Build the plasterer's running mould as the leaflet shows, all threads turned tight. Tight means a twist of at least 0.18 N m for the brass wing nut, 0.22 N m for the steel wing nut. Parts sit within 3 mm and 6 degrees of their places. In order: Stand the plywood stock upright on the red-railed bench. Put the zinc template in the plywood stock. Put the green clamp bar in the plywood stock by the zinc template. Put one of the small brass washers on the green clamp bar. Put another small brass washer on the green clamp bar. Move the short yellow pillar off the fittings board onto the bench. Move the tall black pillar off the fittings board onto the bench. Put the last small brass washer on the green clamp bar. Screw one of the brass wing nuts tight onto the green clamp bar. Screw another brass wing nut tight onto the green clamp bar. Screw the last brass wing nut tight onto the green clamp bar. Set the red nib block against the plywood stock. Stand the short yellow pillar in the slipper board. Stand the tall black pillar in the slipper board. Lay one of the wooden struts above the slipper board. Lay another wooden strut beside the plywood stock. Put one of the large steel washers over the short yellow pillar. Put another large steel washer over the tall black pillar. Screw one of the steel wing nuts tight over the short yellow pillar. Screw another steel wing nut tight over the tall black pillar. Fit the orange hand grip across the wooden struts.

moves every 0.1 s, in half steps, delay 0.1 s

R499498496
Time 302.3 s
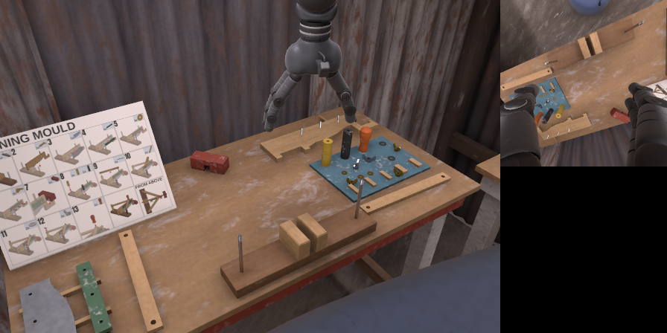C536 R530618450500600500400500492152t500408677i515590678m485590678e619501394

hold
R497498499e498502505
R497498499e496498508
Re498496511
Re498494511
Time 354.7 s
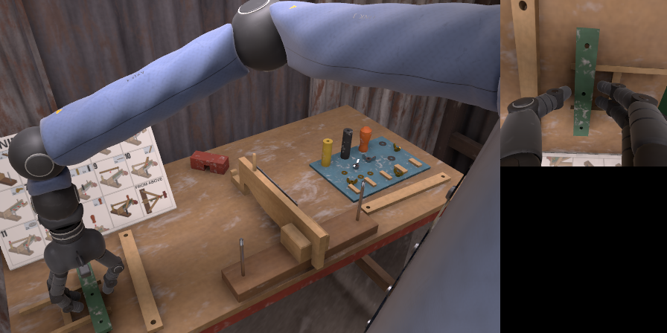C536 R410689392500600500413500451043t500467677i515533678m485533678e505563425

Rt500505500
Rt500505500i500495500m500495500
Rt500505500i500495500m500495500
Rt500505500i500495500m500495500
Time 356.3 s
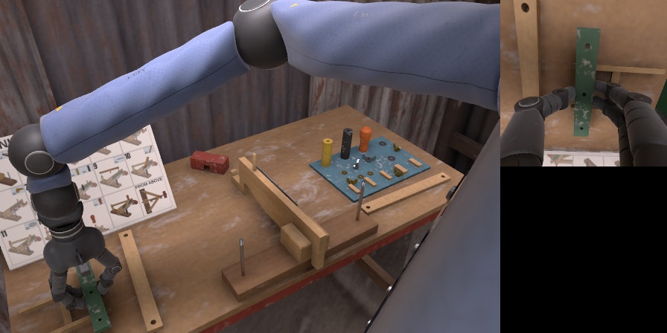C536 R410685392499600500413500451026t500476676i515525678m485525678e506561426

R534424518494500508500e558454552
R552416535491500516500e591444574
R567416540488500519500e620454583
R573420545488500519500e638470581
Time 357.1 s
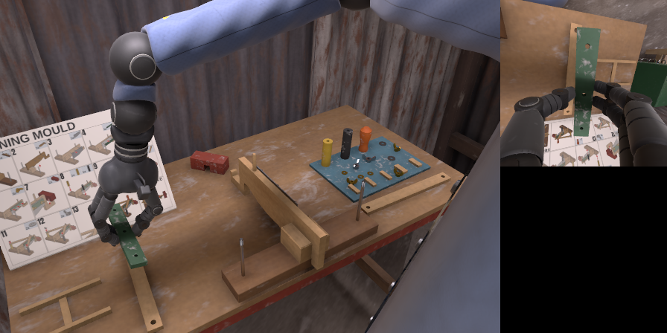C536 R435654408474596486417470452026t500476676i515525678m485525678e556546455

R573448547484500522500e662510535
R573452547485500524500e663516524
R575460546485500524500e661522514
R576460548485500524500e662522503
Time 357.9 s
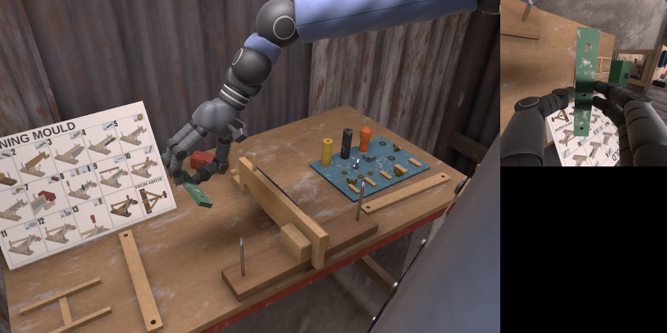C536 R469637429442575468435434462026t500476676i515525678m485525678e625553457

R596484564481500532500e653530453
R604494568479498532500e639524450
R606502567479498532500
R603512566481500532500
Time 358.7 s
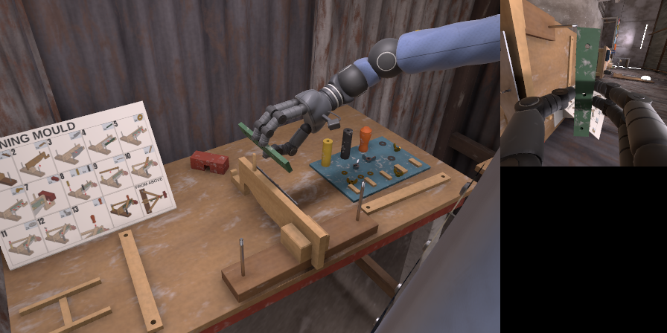C536 R512640457418531452473405484026t500476676i515525678m485525678e670563437

R590568558484500527500
R575580550486500526500
R556592540487500524500
R525592519488500519500
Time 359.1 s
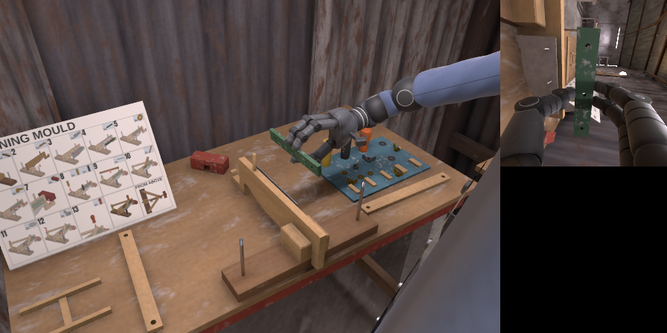C536 R529656469414510450492400495026t500476676i515525678m485525678e670577434

R484580491490500514500
R455558473493500511500
R447530468
R457510473499502503500
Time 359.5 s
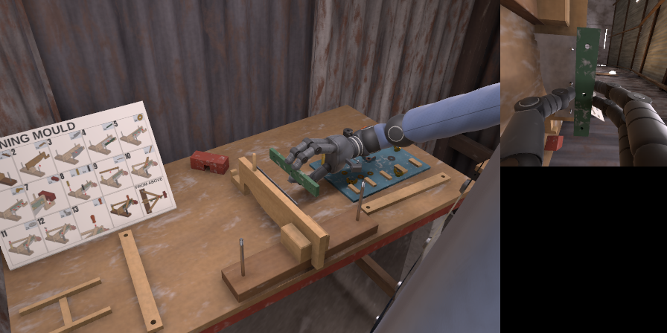C536 R523669466414500449500400500026t500476676i515525678m485525678e662591434

R480500486
hold
hold
hold
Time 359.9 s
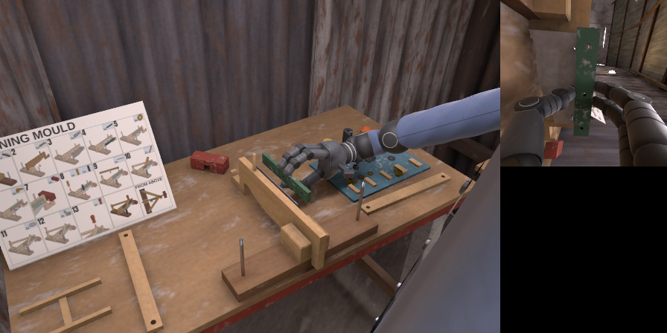C536 R520669465413500450501400500026t500476676i515525678m485525678e661593433

hold
R497496497
R497494497
hold
hold
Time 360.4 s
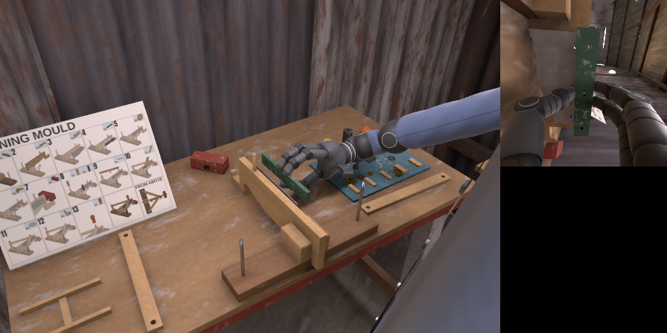C536 R520669465413500450500400500026t500476676i515525678m485525678e661592434

hold
R499510498
R499522498498500501500
R497528497
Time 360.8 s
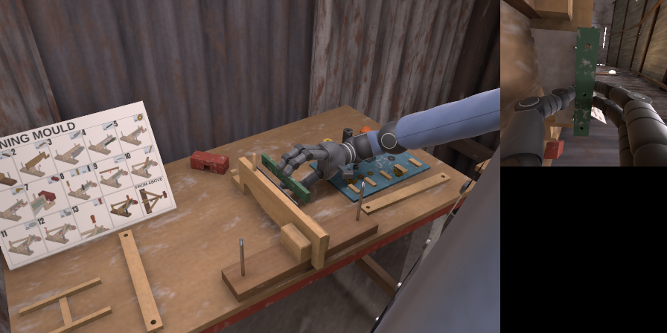C536 R520672465414499450501400501026t500476676i515525678m485525678e660594433

R494524496499500503500
R492512494
R490502491
R490496491
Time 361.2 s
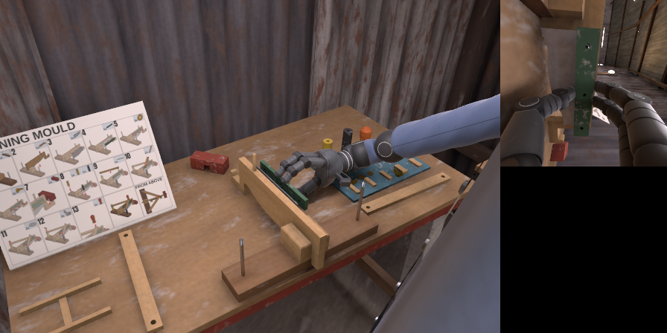C536 R518675464414498450502400501026t500476676i515525678m485525678e657598433

R491496493
R494498494
R496500495
R498498494
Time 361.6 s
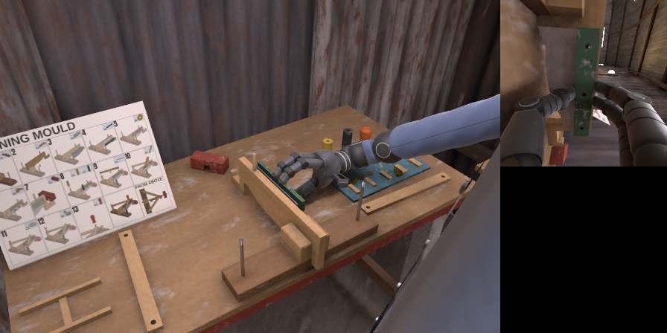C536 R517675463414498450502400501026t500476676i515525678m485525678e657598433

R497496492
hold
R496494495
R495492498
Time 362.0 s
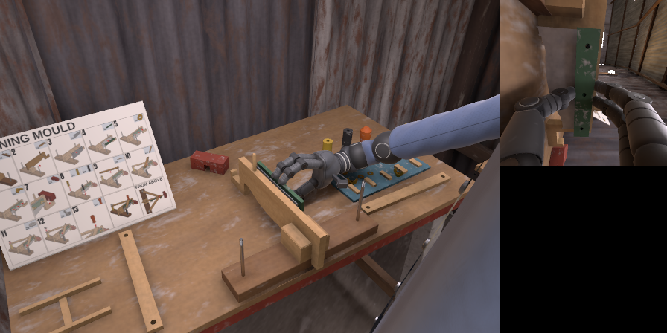C536 R516675463413498450502400501026t500476676i515525678m485525678e657598433

R495494498
R495498498
R495500498
R497502497
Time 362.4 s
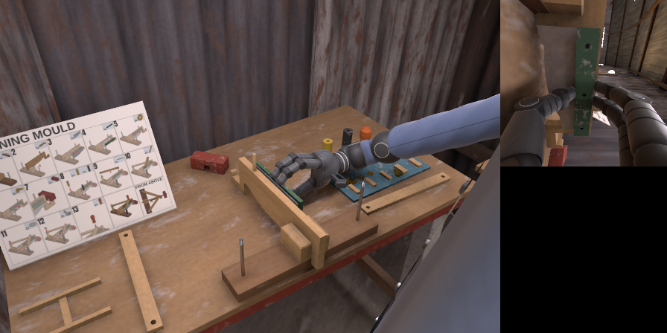C536 R515675463414498450502400501026t500476676i515525678m485525678e656598433

R498500494e492504503
R495498491t500516495m500485495e491500505
R490496491e491502503
Re494506500
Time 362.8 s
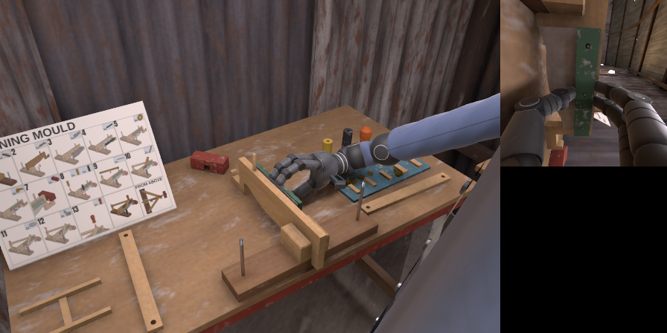C536 R514675462414498450502400501026t500476676i515525678m485525678e656598434

R496496495
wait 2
Rt500512496i500490497m500489497
Rt500504499i500496499m500496499
Rt500499500i500501500m500501500
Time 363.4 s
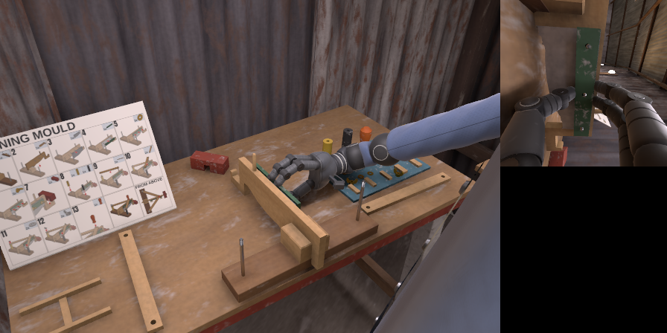C536 R514675462414498450502400501027t500475677i515525678m485525678e656598434

Rt500498500i500502500m500502500
Rt500497500i500503500m500503500
Rt500496500i500504500m500504500
Rt500492500i500506500m500506500
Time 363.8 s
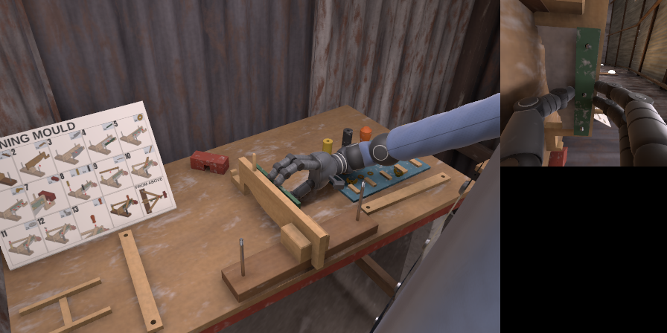C536 R514675462414498450502400501034t500472677i515528678m485528678e656598434

Rt500494500i500504500m500504500
hold
hold
hold
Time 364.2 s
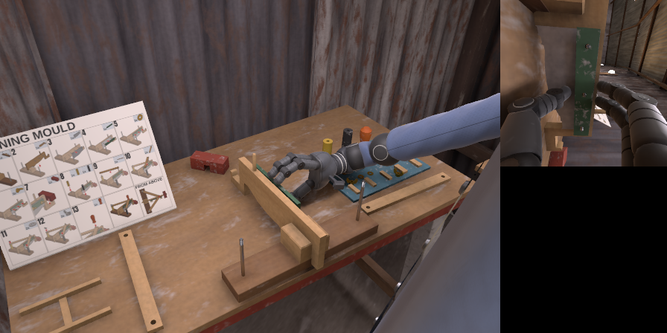C536 R514675462414498450502400501044t500466677i515532678m485532678e656598434

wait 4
R501496497
hold
hold
hold
R515498507
R531496515
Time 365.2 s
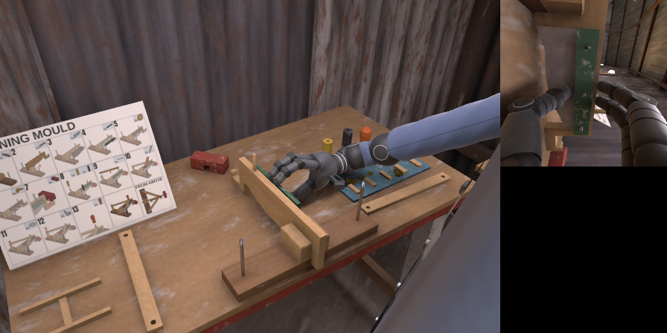C536 R515675462414498450502400501044t500466677i515532678m485532678e656597434

R529490509
R516480492
R509458471
R511442458
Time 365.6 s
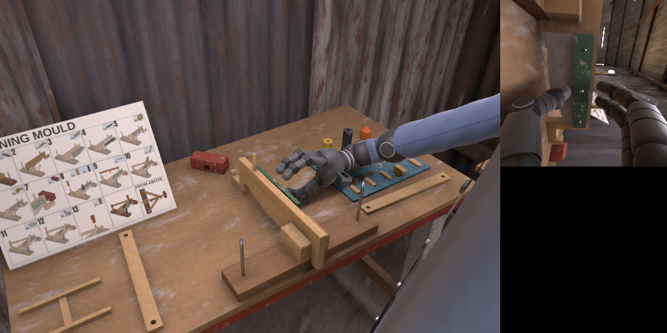C536 R520671462413498450502400501044t500466677i515532678m485532678e661594433

R502458468
R490486484
R485502493
R490500497
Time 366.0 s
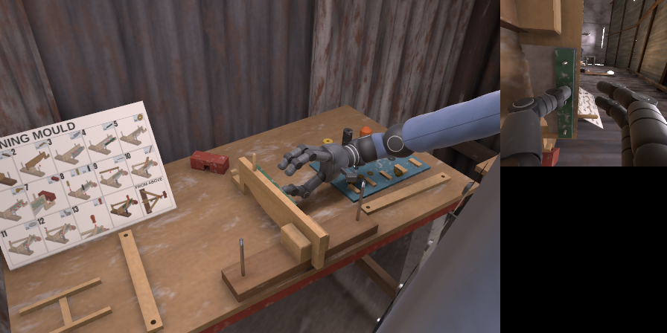C536 R519666457413498450502400501044t500466677i515532678m485532678e664591432

hold
hold
R498496494
hold
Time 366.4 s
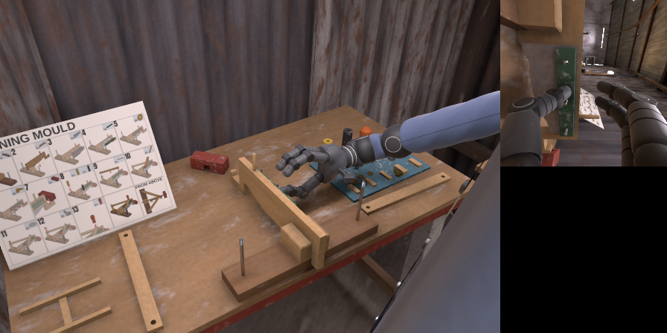C536 R519667457414498450502400501043t500466677i515532678m485532678e664591432

hold
R515498506
R532498519
R547496526502500493500
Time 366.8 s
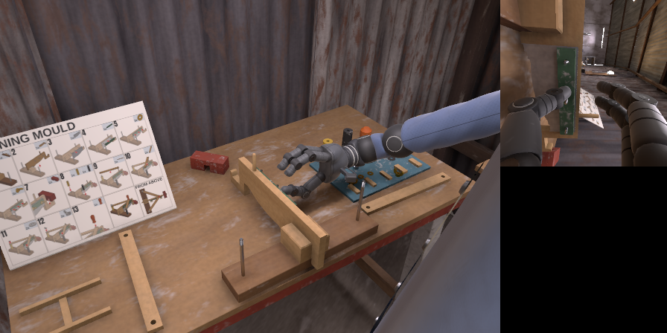C536 R522667459413498450502400501044t500466677i515532678m485532678e665591432

R553496530502500482500
R550494536504500469500
R545498533507502458500e518424515
R541498532510504448500e520432508
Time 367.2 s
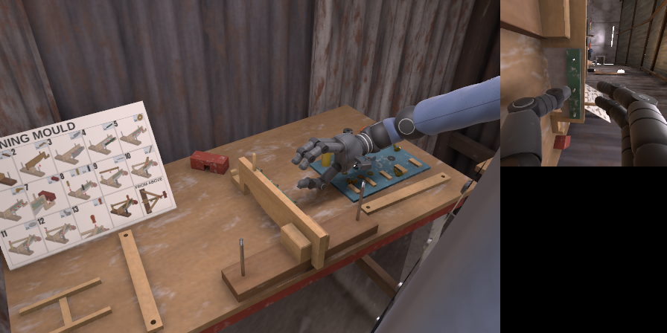C536 R534668468415521452476403499044t500466677i515532678m485532678e670578433

R540500531510504444500e511446507
R538500529511506441500
R536504530513508440500
R531504529514510442500
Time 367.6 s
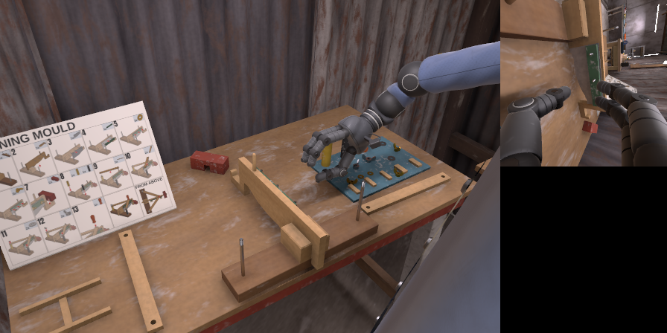C536 R543670475429558460439421495044t500466677i515532678m485532678e673566434

R530504532514512442500
R529506530515514444500
R528508533517516445500
R529510534517516445500
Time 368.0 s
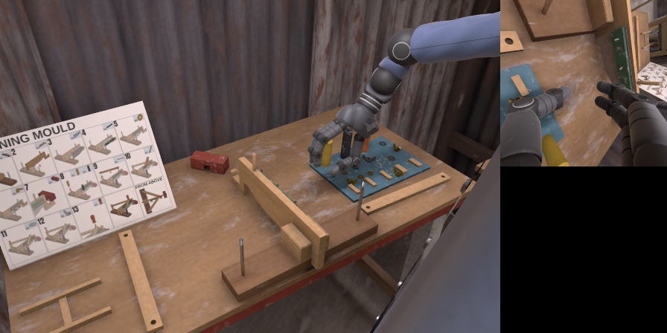C536 R550672482450582472415447496044t500466677i515532678m485532678e670559438

R529512536518516447500
R531512536517514458500e455486528
R528510533515512469500
R520504521509508482500
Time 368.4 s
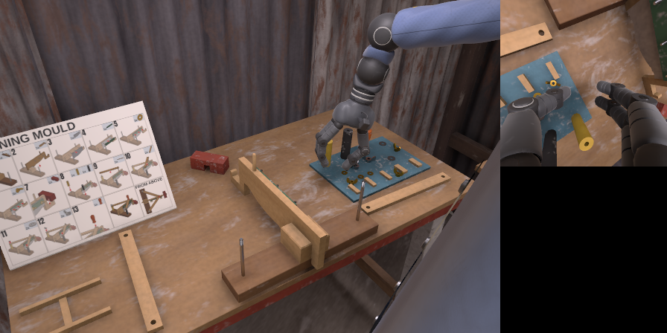C536 R559676491477596487403477502044t500466677i515532678m485532678e663556442

R506500504
hold
R497498497
hold
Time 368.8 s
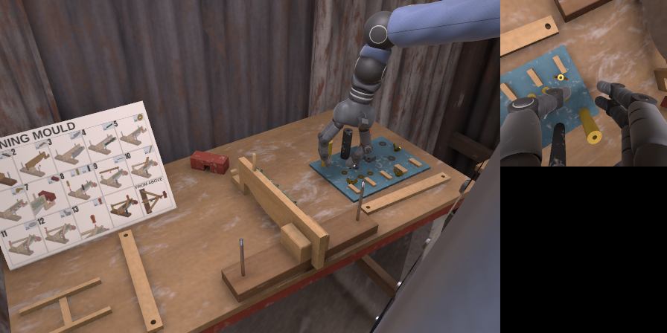C536 R559676491478597487402478502044t500466677i515532678m485532678e662556443

hold
Rt500499501i500502501m500502501
Rt500487504i500513503m500513503
Rt500467505i500528504m500528504
Rt500452501i500546501m500546501
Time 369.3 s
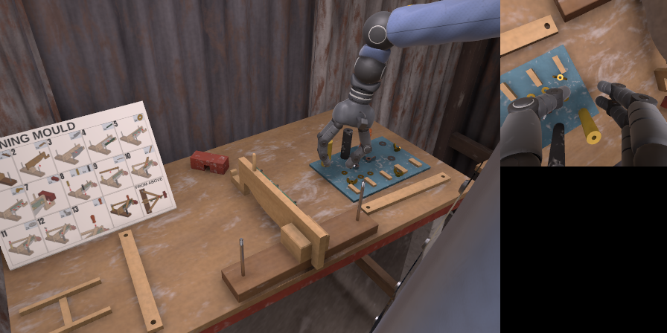C536 R559676491478597487402478502071t500452681i515545681m485545682e661556443

Rt500458496i500544497m500544497
Rt500476495m500529495
Rt500488496i500514496m500514496
Rt500494498
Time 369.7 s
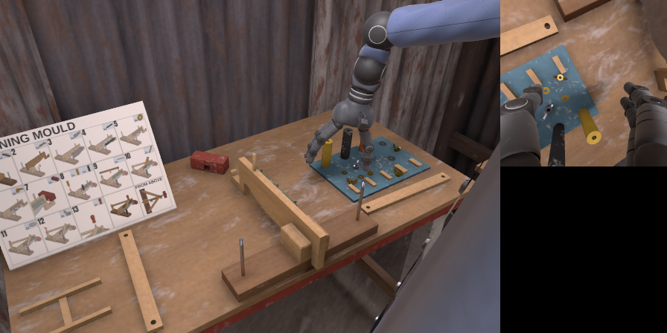C536 R559676491478597487402478502152t500410678i515588679m485588679e661556443

hold
R502498499501500497500t500506500i500493500m500493500
R508498506504502492500t500513500i500487500m500488500
R515500512505504490500t500512500i500488500m500489500
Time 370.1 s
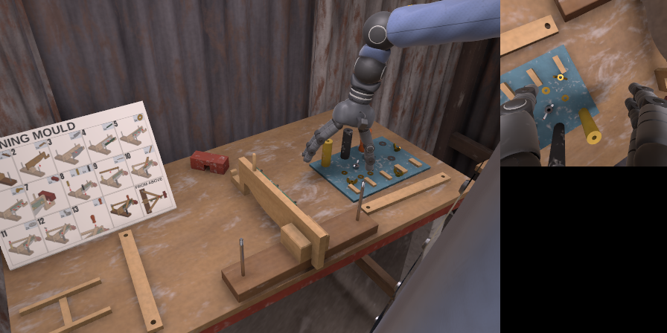C536 R559676492479597488402479502151t500412677i515585678m485586679e661556444

R515502514506506487500t500509499i500489499m500489499
R513502513508506487500t500507500i500488500m500489500
R512504511508506487500t500506500i500488500m500489500
R510508509508506487500t500506500i500487500m500488500
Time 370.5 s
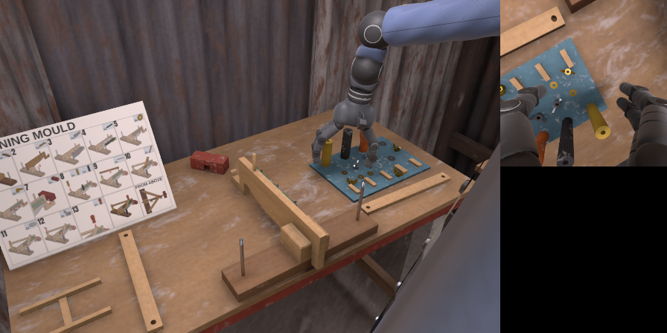C536 R563677495488599493401488506123t500425677i515569678m485570678e658556445

R509512507508506487500t500507500i500488500m500489500
R506516504508506487500t500508500i500488500m500489500
R504522501507504489500t500509500i500488500m500488500
R502522499504504492500t500509500i500488497m500488500
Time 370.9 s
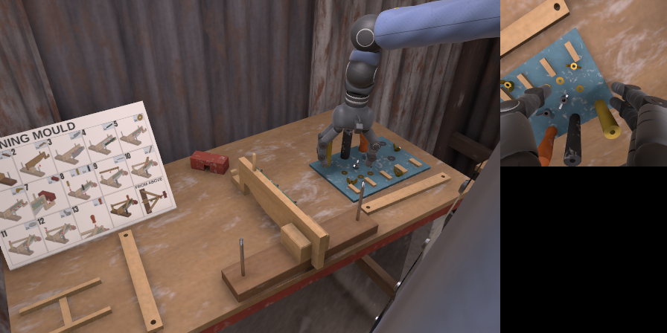C536 R565681497497600499401497510100t500433677i515554678m485557678e654557447

R501512497502502495500t500509500i500488491m500488495
Rt500510500i500487485m500488489
Rt500510500i500488486m500487483
R499496498t500510498i500489491m500489487
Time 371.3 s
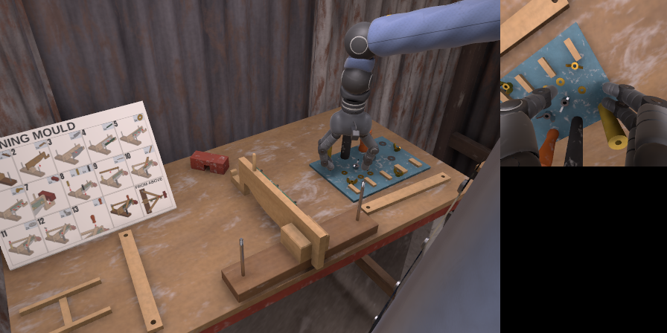C536 R565684497500600500401500511067t500447677i515535664m485537667e653558447

Rt500511491i500490496m500490493
R499496498t500512486i500490499m500490498
Rt500512485i500488500m500487500
Rt500511490i500495500m500489500
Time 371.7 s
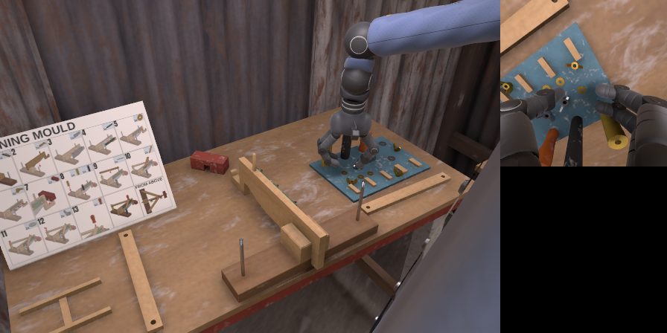C536 R565684497500600500401500511042t500460666i515524660m485526660e652558447

Rt500508495i500495500m500495500
Rt500506499m500497500
Rt500505500
Rt500506500
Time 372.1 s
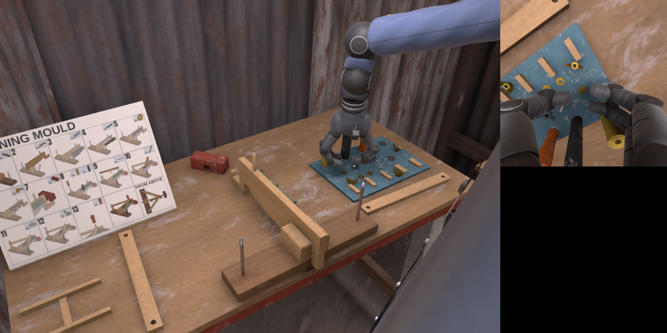C536 R565684497500600500401500511025t500471659i515518660m485519661e652558447

Rt500507500
Rt500506500
R501504497t500506500
R505520496501500497500t500502499i500498499m500498499
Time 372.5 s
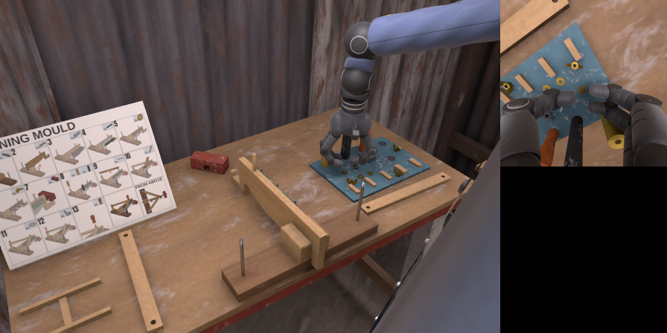C536 R565684497500600500401500511016t500479659i515518660m485518661e652559447

R504532494t500501500i500499500m500500499
R501536496t500501500e483514506
R499532498i500501500m500501500
R499522498
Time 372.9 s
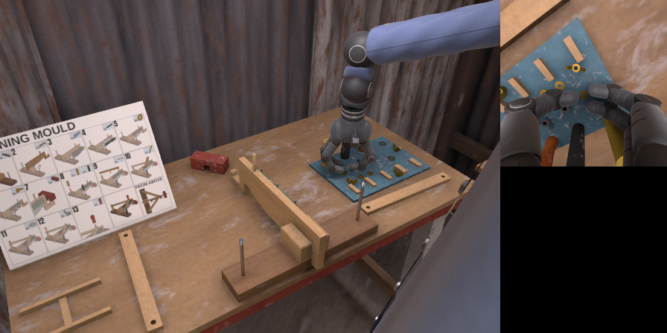C536 R566692497501600500401501511014t500481659i515517660m485517660e650561448

R499514498
hold
hold
R499502496m500500501
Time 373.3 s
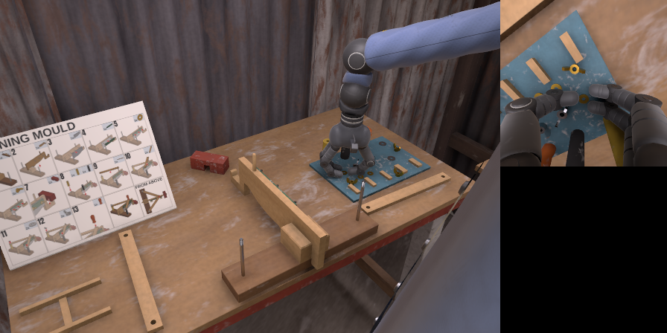C536 R566694497501600500401501511013t500481658i515517659m485517659e650562448

R499500496t500504501i500497501m500497501
Ri500496501m500496501
R501500496t500504501i500496501m500496501
Rt500499500i500495500m500501500
